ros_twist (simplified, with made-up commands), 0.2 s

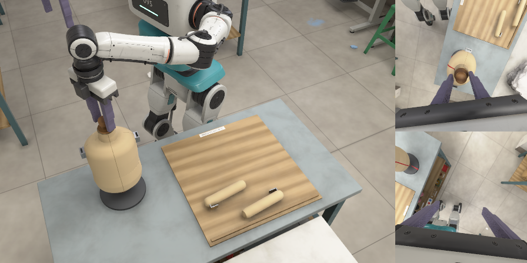R 411 -157 428, 0 0 -100, 0 -100 0, 128. L 563 293 354, 0 0 -100, -10 100 0, 46. Base. Camera 865 951 1078, -47 -46 -75, -70 71 0

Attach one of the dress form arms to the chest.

right_twist: {linear: {x: 0.000, y: 0.000, z: 0.000}, angular: {x: 0.00, y: 0.00, z: 0.00}}
right_gripper: {position: 0.128}
left_twist: {linear: {x: 0.000, y: 0.000, z: 0.074}, angular: {x: 0.00, y: 0.00, z: 0.00}}
left_gripper: {position: 0.046}
cmd_vel: {linear: {x: 0.000, y: 0.000}, angular: {z: 0.00}}
